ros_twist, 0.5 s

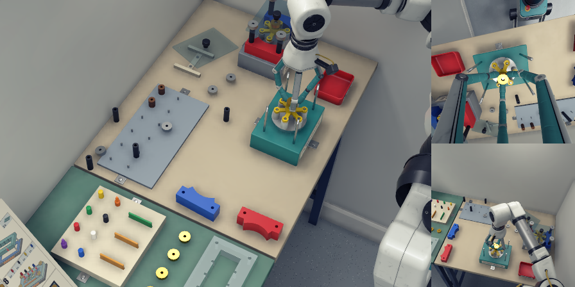R 435 -300 118, 0 0 -100, 60 80 0, 21, tips 0 -17 198, 14 8 199, -17 8 199. Base. Camera 48 793 1439, 29 -53 -80, -85 -52 4

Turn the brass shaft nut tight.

twist: {linear: {x: 0.001, y: -0.002, z: 0.000}, angular: {x: -0.01, y: -0.01, z: 1.92}}
gripper: {position: 0.033}
thumb: {thumb_x: 0.000, thumb_y: -0.016, thumb_z: 0.003}
index: {index_x: 0.018, index_y: 0.009, index_z: 0.001}
middle: {middle_x: -0.010, middle_y: 0.008, middle_z: -0.001}
cmd_vel: {linear: {x: 0.000, y: 0.000}, angular: {z: 0.000}}
